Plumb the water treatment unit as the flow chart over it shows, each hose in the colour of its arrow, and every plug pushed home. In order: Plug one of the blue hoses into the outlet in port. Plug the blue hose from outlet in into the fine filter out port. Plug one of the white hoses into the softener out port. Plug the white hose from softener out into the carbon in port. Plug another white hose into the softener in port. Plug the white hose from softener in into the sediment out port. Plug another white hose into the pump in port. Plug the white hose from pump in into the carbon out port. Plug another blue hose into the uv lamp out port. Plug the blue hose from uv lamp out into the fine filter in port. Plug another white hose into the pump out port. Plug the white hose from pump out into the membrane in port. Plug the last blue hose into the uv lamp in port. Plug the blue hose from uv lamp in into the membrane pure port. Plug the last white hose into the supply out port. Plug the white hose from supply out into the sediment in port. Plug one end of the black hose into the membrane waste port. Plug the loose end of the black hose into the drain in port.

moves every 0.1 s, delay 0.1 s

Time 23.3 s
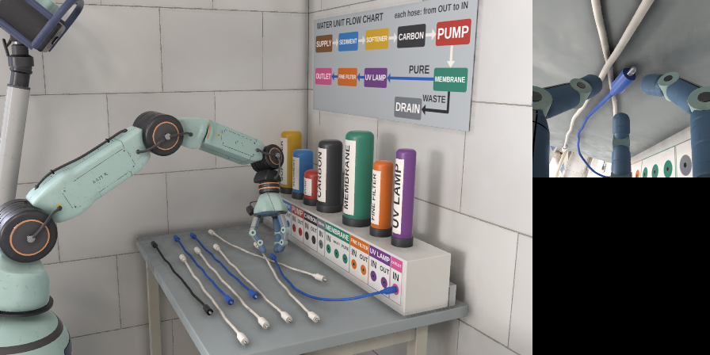C511 R505622611508593464598500521039t500473647i524514646m477513647e433540584

R499510500t500505500i496498500m505497500
R500509500t500505500i496498500m505497499
Rt500499500i497498500m505497499
Ri498498501m505497500
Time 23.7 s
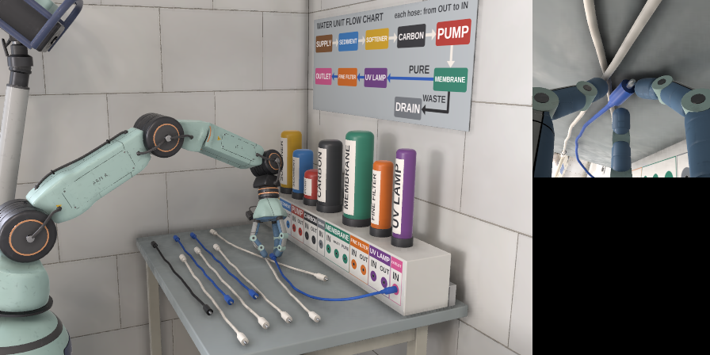C511 R504625611508593464598500521027t500478646i518511646m482510647e434541585

Ri497498500m504498500
Rt500498501i502501501m504498500
Rt500501500i498498499m503498498
Rt500504499i494496497m507496496
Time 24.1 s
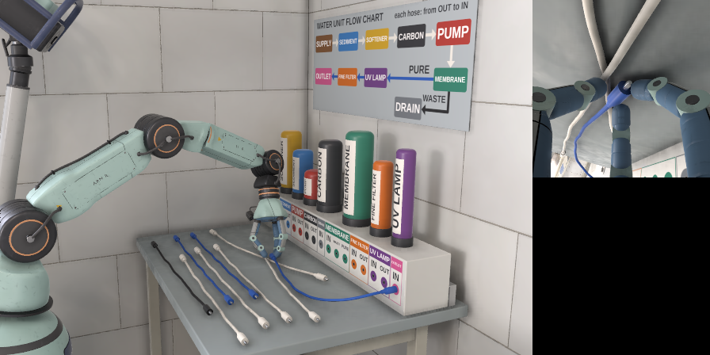C511 R504625611507593464598500521023t500477645i516510646m486508647e434541585

hold
Rt500505499i494497497
Rt500505499i496498498m505496497
Rt500506498i496498498m505496497
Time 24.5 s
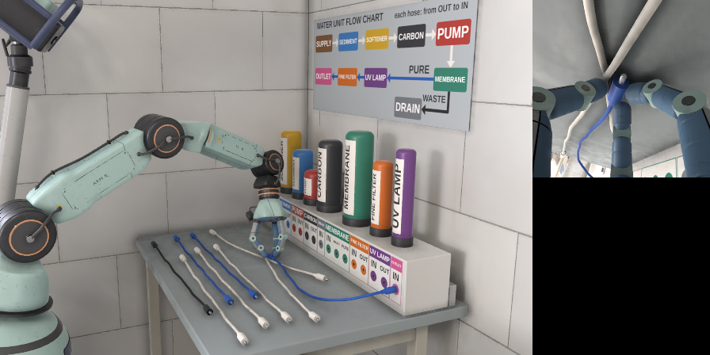C511 R504626611507593464598501521015t500477645i511506644m491506644e434541585

Rt500507498m505496497
Rt500507498i496498498m505496497
R504502501500501499500t500508498i496498498m505496497
R507498502500503499500t500509497i495497497m506496496
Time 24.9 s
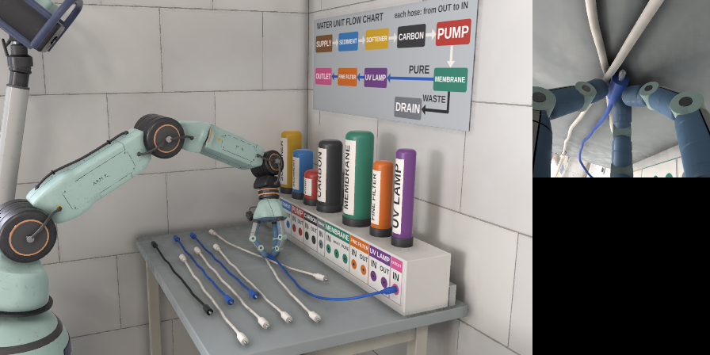C511 R504626611507593464598501521010t500478644i508505642m494505643e434541585

R513498504500505499500t500509497i494496497m507495496
R517499505500507499500t500509497i493495496m508495495
R514502504500506499500t500509497i492495496m509495495
R508505502t500508497i491495495m510496495
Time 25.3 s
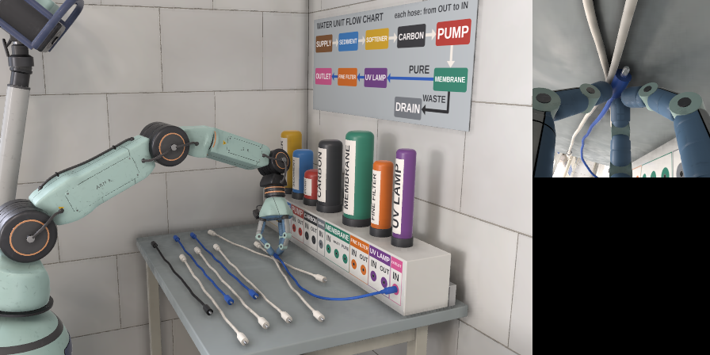C511 R509625613505593463599500514003t500484643i507504642m495501642e437548586

R504505500500501500500t500505499i494496497m508499497
Rt500502500i498497499m504501499
Rt500498501i503501502m499504502
R501505500
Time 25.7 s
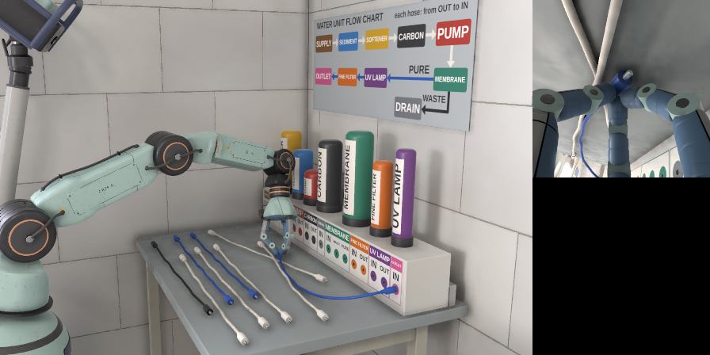C511 R510625613504593463599500511002t500485644i506504642m496499641e439552587

Rt500499500i500499500m500504501
R501500500t500499501i500499500m499503501
R501500500
Rt500500501i499500500m501501501
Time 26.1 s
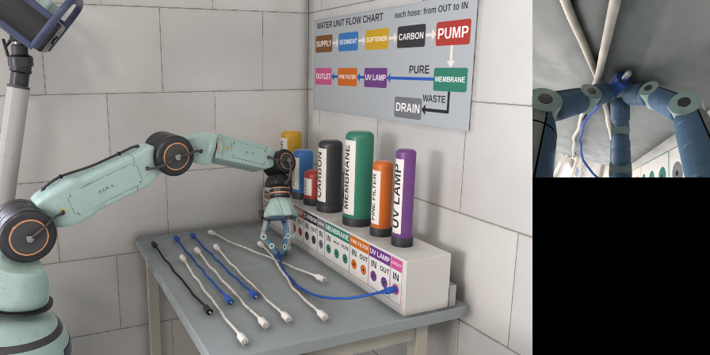C511 R511625613504593463599500511005t500484644i509505644m495502643e439552587

Rt500501500
hold
R500500500
Rm501500499
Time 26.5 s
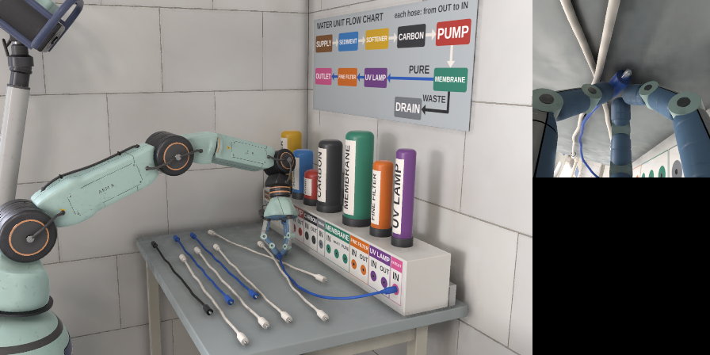C511 R511625613504593463599500511006t500484644i509505644m495503644e439552587

Rt500501500i498499499m502499499
hold
hold
hold
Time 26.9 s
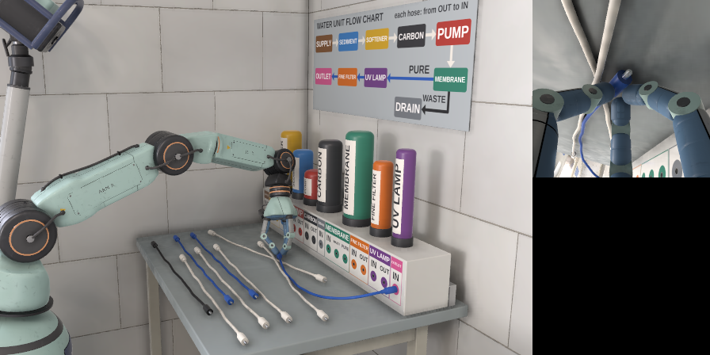C511 R511625613504593463599500511005t500485644i509505644m495502643e439552587

hold
Rt500501500
hold
Rt500498501i501501500m498502501
Rt500490502i510506502m488508503
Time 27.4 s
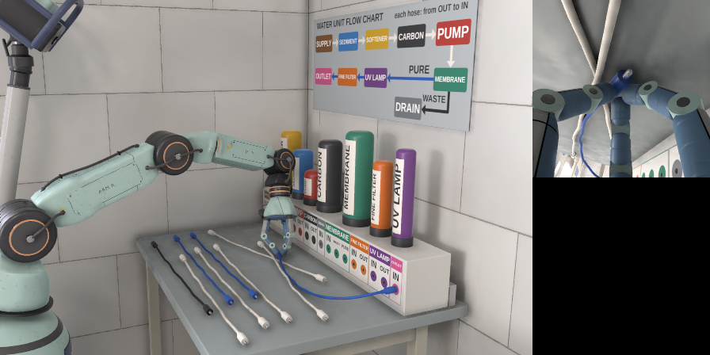C511 R511625613504593463599500511004t500485644i509505644m495502643e439552587

Rt500484502i518511502m479513503
Rt500484502i518511502m479513502
R500500500t500489501
Rt500492501m492504500
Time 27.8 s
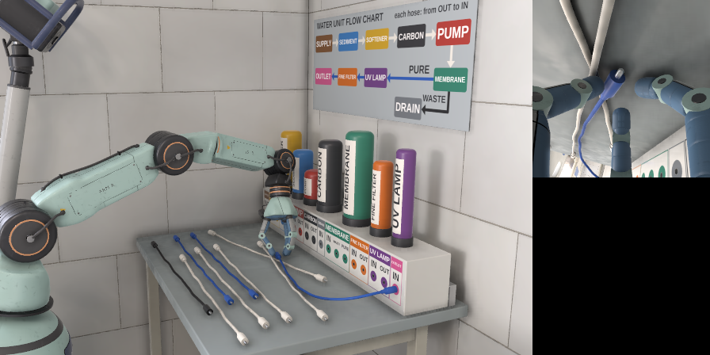C511 R511625613504593463599500511036t500472646i522513646m479512646e439552587

Rt500497500i506503501
Rt500501500
Ri506502502
Ri506502502
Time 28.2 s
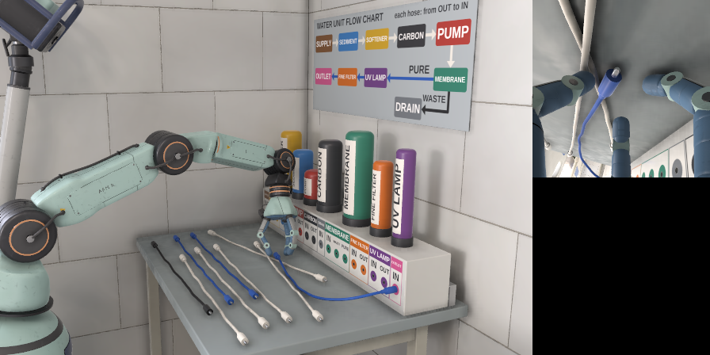C511 R511625613504593463599500511049t500465647i526516645m471516646e439552587

R500496499501500500500i507503502
R499489497503501500500
R500486495510501501500i503501501
R502486493520501503500i498499500
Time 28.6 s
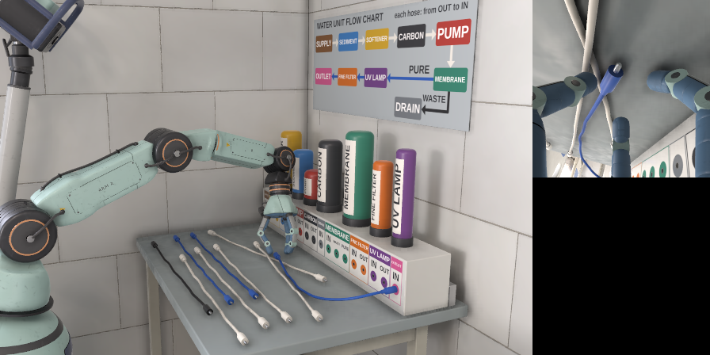C511 R510622613504594465599500511052t500467647i531518647m471516646e438549586

R503487491526502504500
R503488489528502504500i497499499
R503491487528502504500
R503494485528502504500
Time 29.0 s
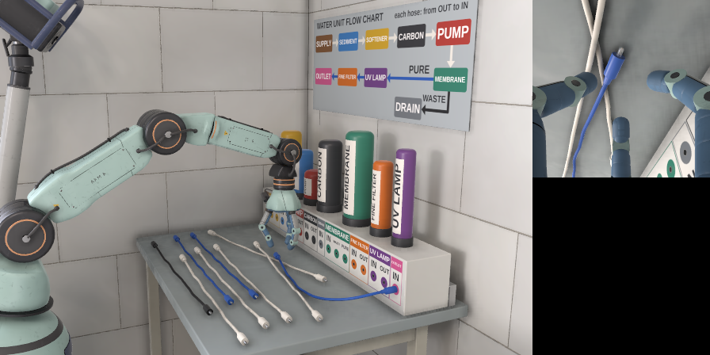C511 R511617610498600498600502509051t500467647i530517647m471516646e437536573

R504497484528502504500
R504500484528502503500
R503502487523501502500
R502502490517501501500
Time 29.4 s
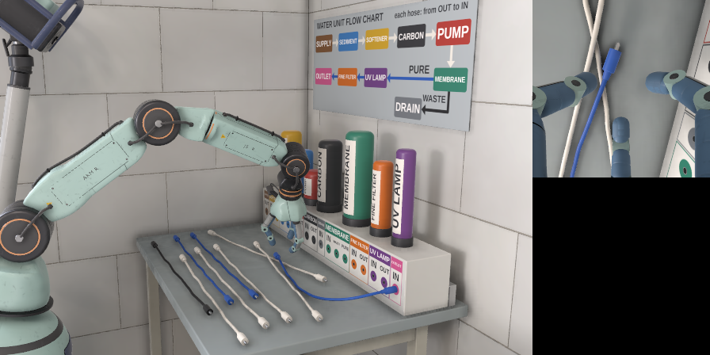C511 R513615605493592538600504507050t500467647i529517646m471516646e438530560

R502501494510501501500
hold
hold
hold
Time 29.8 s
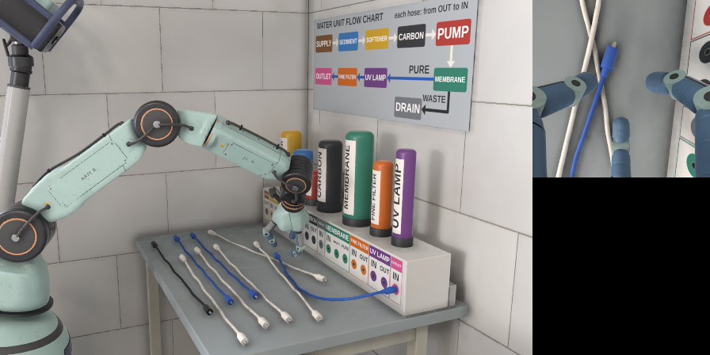C511 R514616602493585553600504507050t500467647i529517646m471516646e439530555

hold
R494504511498497502500t500505500i496497500m504498500
R490509521496495503500
R490513522495494503500t500505500m504498500
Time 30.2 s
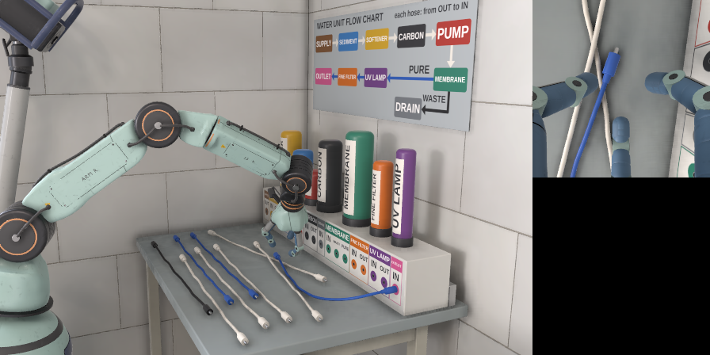C511 R512617605489585551599506510047t500469647i527516647m473516646e439531556

R492514516495494503500t500505500i496498500m504498500
R494514508496496502500t500505500i496498500m504498500
R497513504497498501500t500505500i496498500m504498500
R499510501t500505500i496498500m504498500
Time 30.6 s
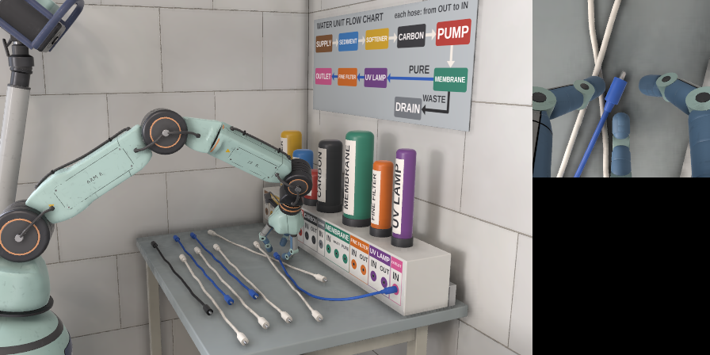C511 R509623611483588544598511516035t500476647i523513647m477513646e441535561

R500508500t500505500i496498500m504498500
R500508500t500505500i496498500m503498500
R499510500t500505500i496498500m502498501
R499509501t500505500i496498500m500499502
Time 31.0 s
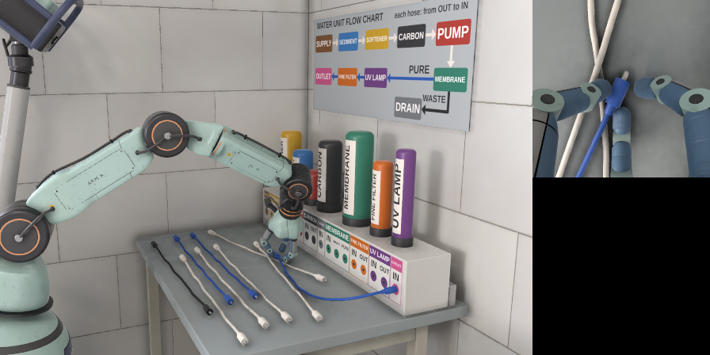C511 R509626611483589543598511516022t500482647i518511647m486509644e442537562

Rt500501500i496497500m494502503
Ri496497500
Ri496497500
Ri495498500
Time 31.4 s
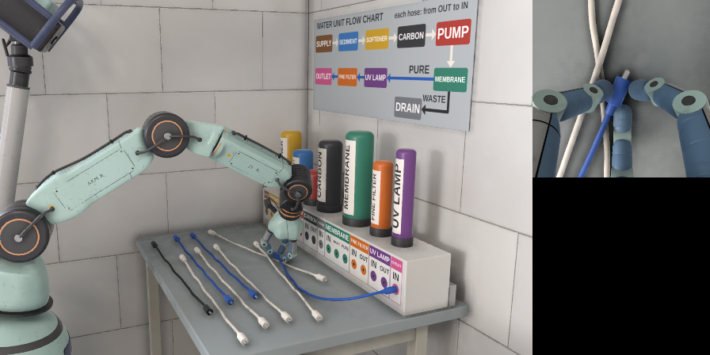C511 R509626611483589543598511516016t500483647i514508647m488509644e442537562

Ri495498500
Rt500501500i499499500m495501503
Rt500509496i491494494m504496498
Rt500516492i482489487m512491493
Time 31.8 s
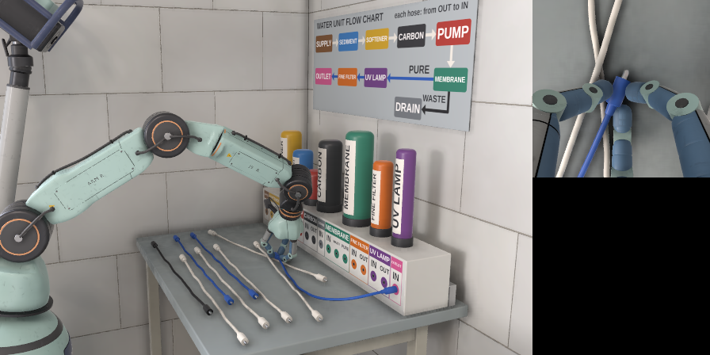C511 R509626611483589543598511516014t500483647i511507647m488508644e442537562

Rt500521489i477486483m518488489
Ri481486485
R501503501i485486487
R501497501
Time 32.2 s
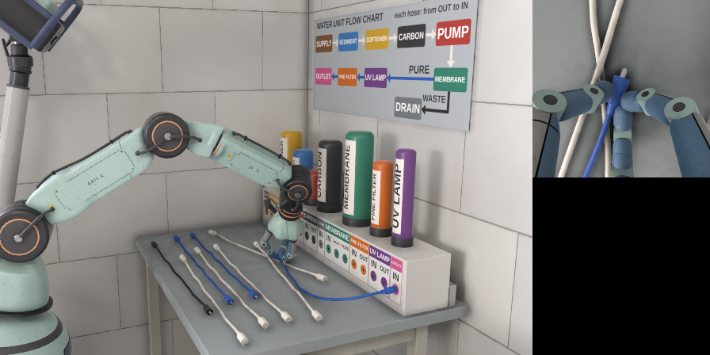C511 R508626611483588543598511517008t500484646i502507643m491507643e442538562

R503493502
R507492502t500518491i488487489m513490491
R509496501t500514493i492490493m509493494
R509503501
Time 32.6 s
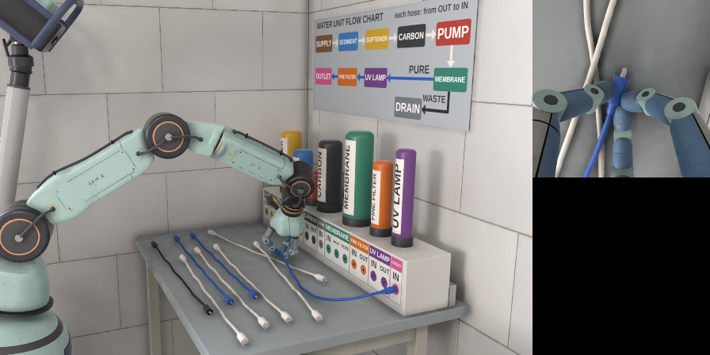C511 R510624612483589543598511516008t500484646i502507643m491508643e443538562

R506506501
hold
hold
hold
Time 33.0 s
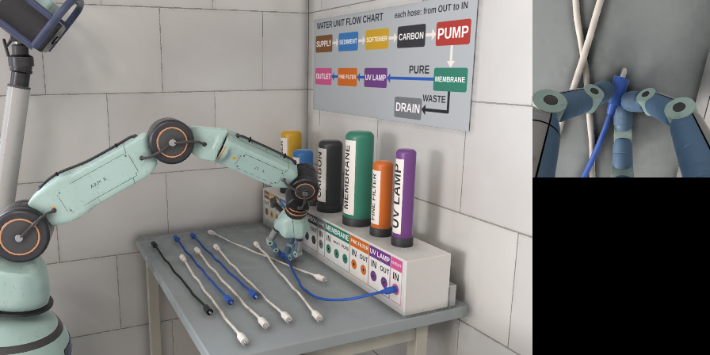C511 R512625612483589543598511516008t500484646i502507643m490508643e444541562

R500502501t500512495i493492494m508493495
R500505500t500505498i497496498m503497498
R500504499502500499500t500499500i501500500m499500500
R501502498504500498500t500497500i503502500m498501500
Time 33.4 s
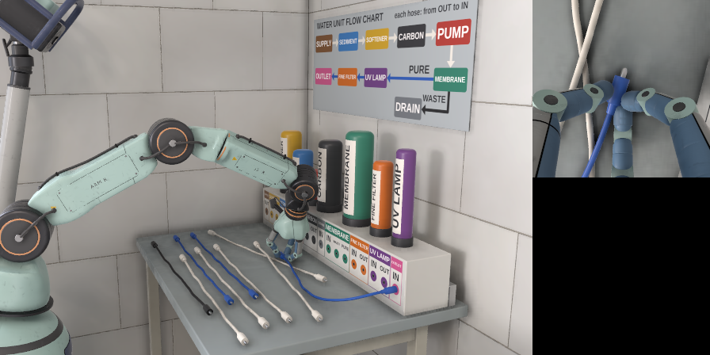C511 R512626612483588544598511516009t500483647i503507643m490508643e445541562

R501502497506500497500m497501500
R501502497507501497500m498501500
hold
R500500499502500500500t500500499m497502502
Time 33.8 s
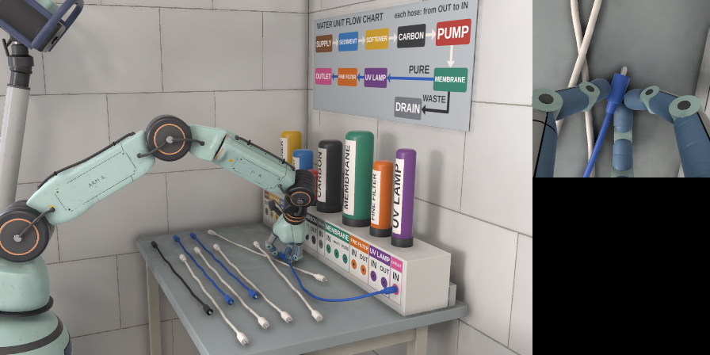C511 R513627611487585551599506516013t500480647i506509643m491508642e444539560

Rm496502502
hold
Rm495502503
Rt500501500
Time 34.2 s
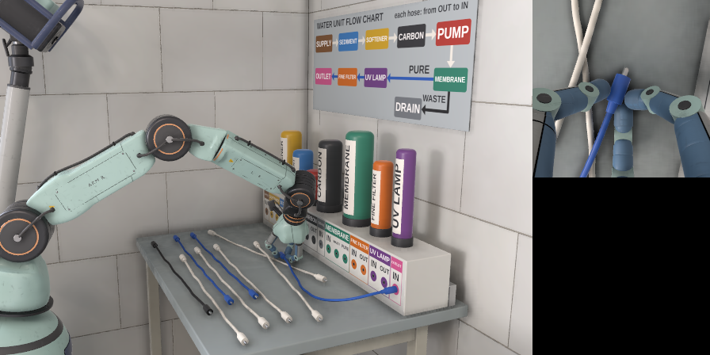C511 R513626611486584552598506517013t500480646i506509643m490508642e444539560

Rm495502503
Rm494502503
Rm494503503
R500503500500499500500t500503500i504496503m495500504
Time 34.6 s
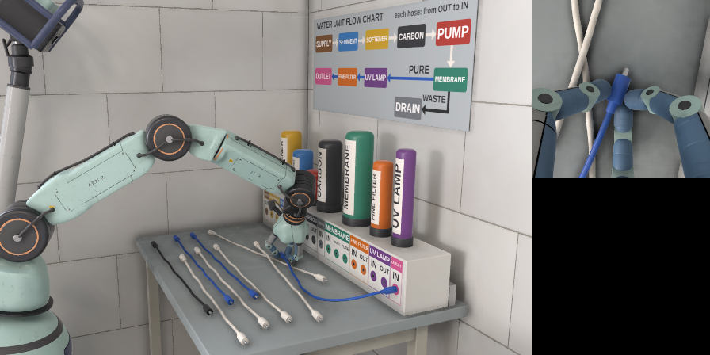C511 R513626611486584552598506517013t500481646i506509643m490508643e444539560

R500505501500497500500t500503501m496500504
R500507502500496500500t500499501i502496503m494501504
R499509503t500504498i496496498m498499501
R499510502t500520489i478487483m513490491
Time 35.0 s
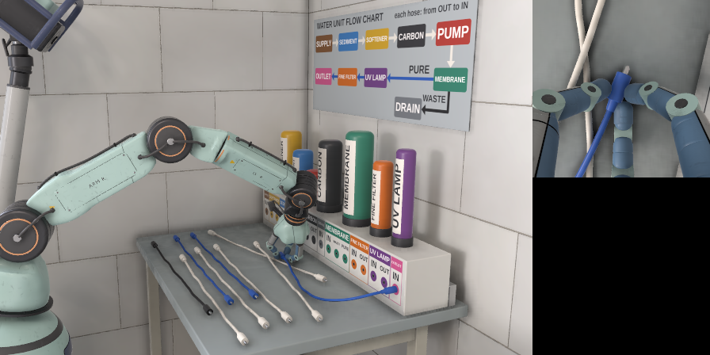C511 R513627611485585551598505520011t500481647i509506647m492507643e445540560

R499511502t500532479i466480465m525483477
Rt500535475i464477459m530480469
Ri466477461
Ri467477462
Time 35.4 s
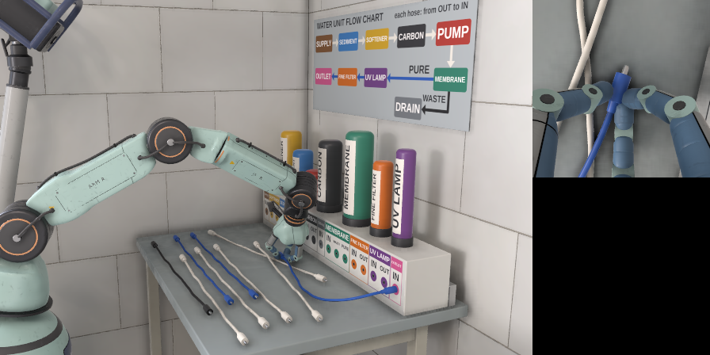C511 R512627611485584551598505520006t500483645i505506644m495506641e445541560

Rt500533477
hold
R501508502
R501497501
R502483499500502500500
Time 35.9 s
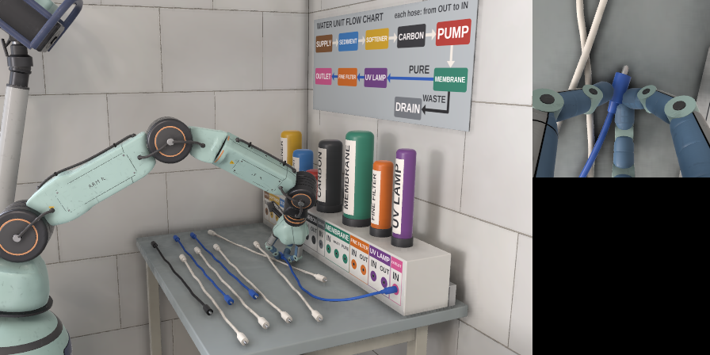C511 R512627611485585551598505520006t500484644i505506644m495507641e445540560

R504467490500511501500t500532478i468477463m528480471
R506460479499520502500t500527484i472480472m523483479
R509465469499525502500t500524487i476482477m520485483
R512474463499527503500t500527484i472480472m523483479
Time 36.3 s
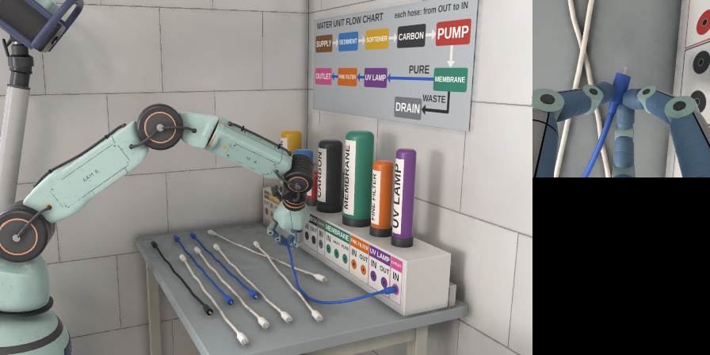C511 R515614605494585552600507500006t500484645i505507644m495507641e440532557

R514483457498527503500t500526485i474481475m522484481
R515489455498527503500t500529481i471479469m525482476
R514494455499526503500t500532478i468477464m528480471
R515497455500527502500t500533476i467477461m529479469
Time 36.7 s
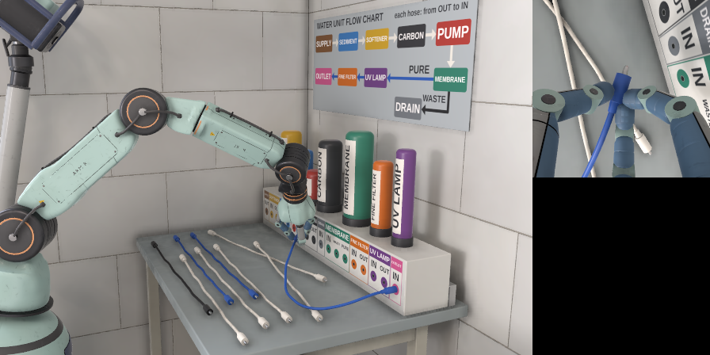C511 R522607587511586550591511460006t500484645i505507644m495507641e434523550

R516500455500527502500
R516502455500527503500t500533477
R518505456500527503500t500532477
R521507458500527502500
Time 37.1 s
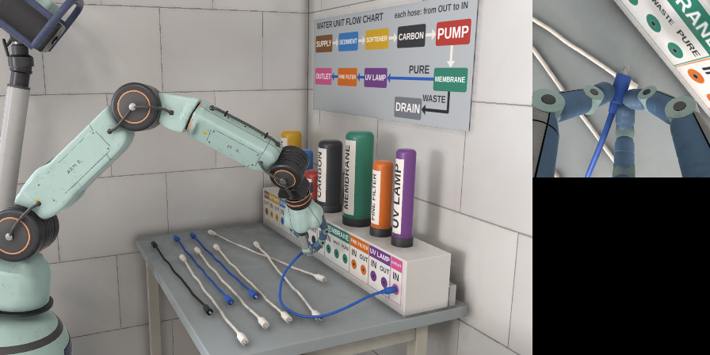C511 R529607567526586543567516428006t500485644i504507644m495507641e432521544

R525511464500526502500
R528516470500526502500
R527519482500521501500
R521517495500514500500
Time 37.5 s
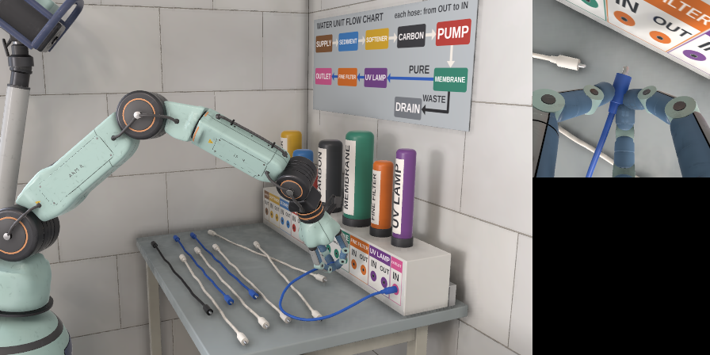C511 R541613552538587531534518408006t500485644i504507644m495507641e436525540

R512510502500507500500
R504504502t500529481i470478468m526481475
Rt500524486i475481476m521484482
Rt500523487i476481477m520484483
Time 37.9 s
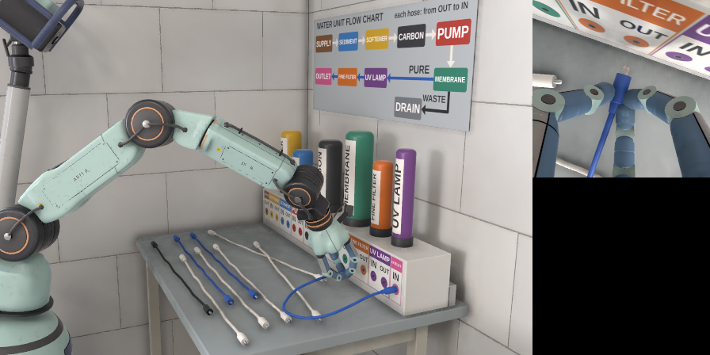C511 R545616552540587528526519405006t500485644i504507644m495508642e440529540

hold
R500500500500501500500t500524486
hold
hold
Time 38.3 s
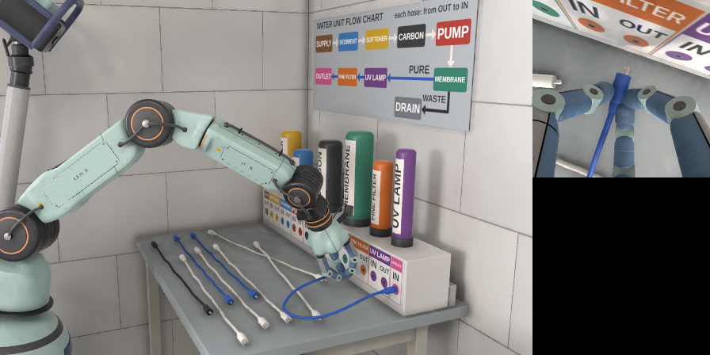C511 R545617552541587528525519405006t500484645i505507644m495507642e440529540

hold
R504500502500500499500
R507499503500500498500
R509500503
R509500503501500499500
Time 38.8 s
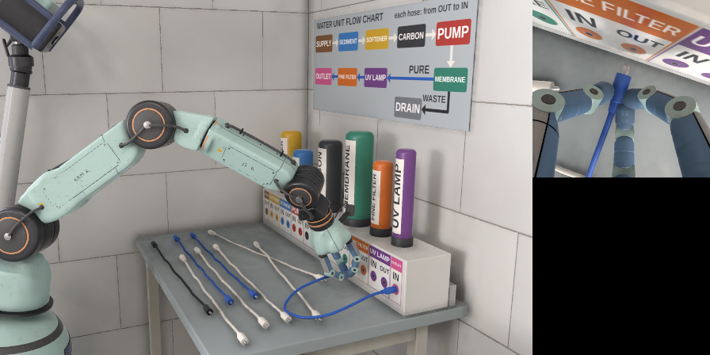C511 R547616553542586528525518405006t500484645i505507644m495507642e440530541

R508500503
R506500503
R506500503
R505500502
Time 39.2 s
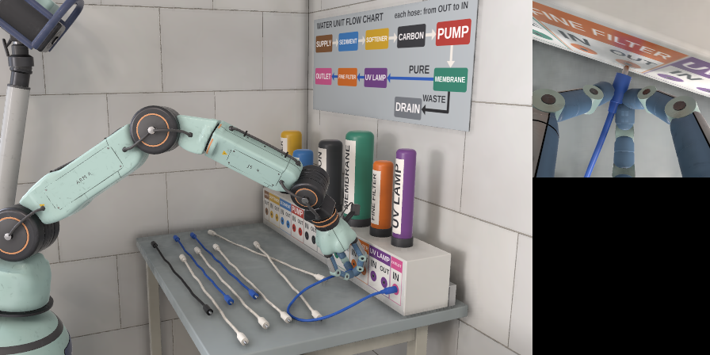C511 R551616554543586529525519405006t500484645i505507644m495507642e442533541

R505499502
R506500503t500527483i472480472m524482478
R507501503t500530480i470478467m527481474
R508501503t500533477i467476462m530479469
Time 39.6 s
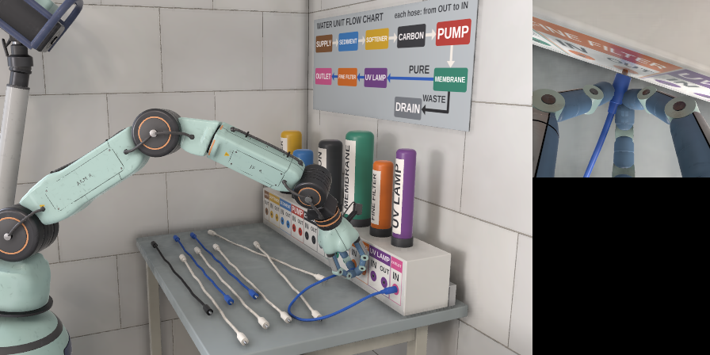C511 R552616554542586529525519405006t500484645i504507644m494507642e443534541

R509500504
R511500505
R512501505
R511502505
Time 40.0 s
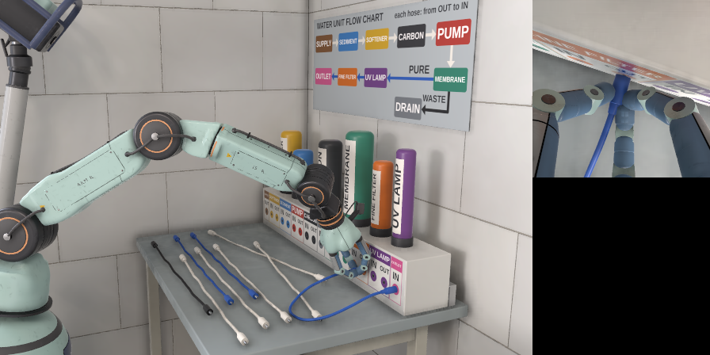C511 R553616555542586529526519405006t500485644i503507644m494508642e445536541

hold
hold
R505501502t500525484i474481473m525483478
R500501500t500509496i490492493m510493494
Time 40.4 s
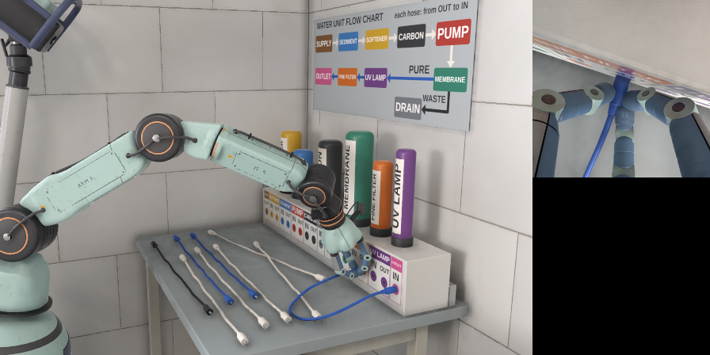C511 R553616555542586529526519405006t500485644i503507644m493508642e445537541

Rt500499500i501500500m499500500
R500499501t500497500i502502500m497501501
R494492499t500496500i503502500m496502501
R484484499499498500500t500482501i519509501m484507503
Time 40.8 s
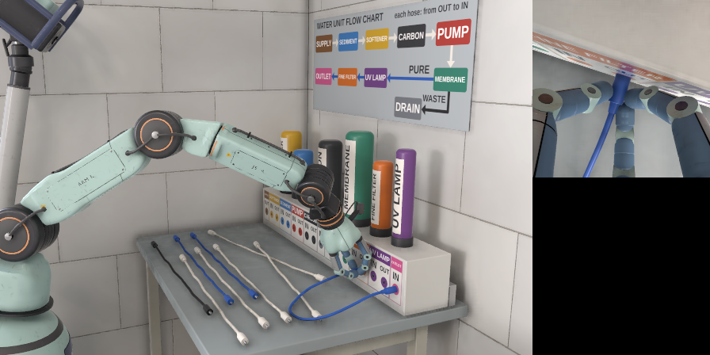C511 R553616555543586529526519405011t500482645i506509645m492509643e444535541

R470475507499489499500t500485501i520508501m480508503
R460471519499480499500t500490502i518506502m483506503
R459476532499475499500t500498501i510503501
R461484541498473499500i505501501
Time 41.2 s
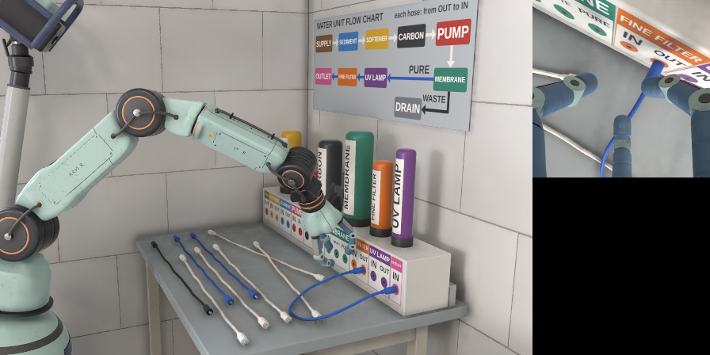C511 R539605560538586535544517412046t500467646i525516646m474516646e435524542

R464490548499472498500
R466494551499471498500
R468497553499471498500i501500500
R470499554500471499500t500499500
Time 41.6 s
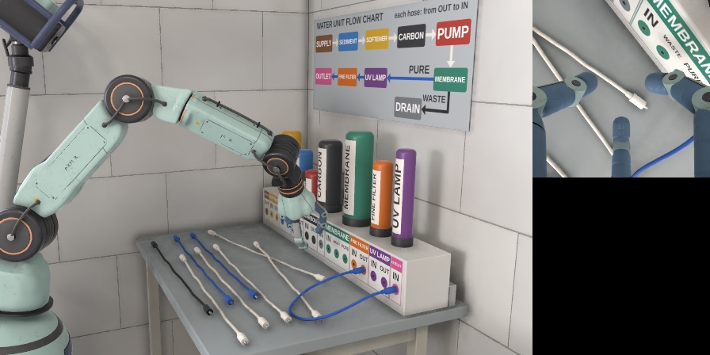C511 R523601581524586546576512437049t500467647i528517647m472517646e428517547

R471501554500471499500
R472503554500471498500
R472506554501472498500
R472510554501472498500
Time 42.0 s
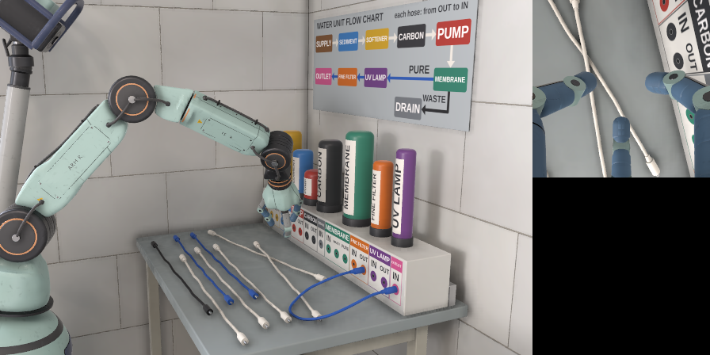C511 R510602604506586551596509474050t500467647i528517647m472517646e427517554

R474517552501472498500
R477522548502473498500
R484524534502480499500
R491522520501487499500
